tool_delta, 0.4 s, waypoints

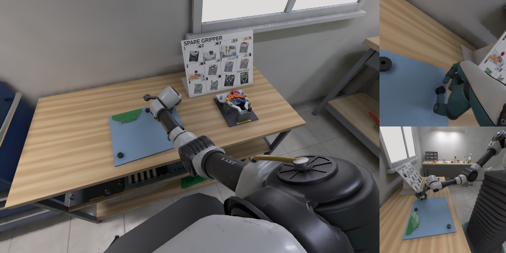R -96 676 623, 0 100 4, 2 -4 100, 14, tips 17 26 106, 17 68 108, 7 44 74, -10 40 66, -21 39 60. Base. Head -31 53. Camera 1493, 0 80 59, 100 0 0

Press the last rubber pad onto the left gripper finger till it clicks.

R500499506500500500493t500505500i500494500m500500500r500500500l500500500 B500500500 E500500
